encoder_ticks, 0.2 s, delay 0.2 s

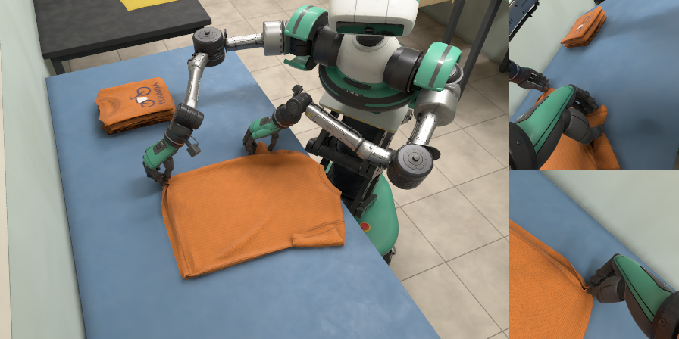R joints 103 55 -88 88 -127 76 -108, 667 -339 822, -1 0 -100, 82 -57 0, 0, tips 14 41 125, 21 49 125, 3 48 126, -12 47 122, -28 49 109. L joints 89 11 -80 110 59 -68 28, 388 -179 816, 0 0 -100, -35 94 0, 32, tips 15 -23 124, 21 -70 125, 4 -71 125, -13 -71 121, -27 -73 110. Torso joints 131. Base. Camera 1213 332 1753, -57 -37 -73, -54 84 0
3217,2674,1049,3046,605,2917,817,0,14,41,125,21,49,125,3,48,126,-12,47,122,-28,49,109,3062,2175,1136,3300,2723,1272,2364,32,15,-23,124,21,-70,125,4,-71,125,-13,-71,121,-27,-73,110,131,0,0,2048

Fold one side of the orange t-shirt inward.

3217,2674,1049,3045,605,2917,817,0,21,83,99,18,25,113,5,35,117,-12,47,122,-28,49,109,3060,2177,1135,3302,2720,1274,2364,27,15,-26,124,21,-66,125,4,-67,125,-13,-67,121,-27,-70,110,131,0,0,2048
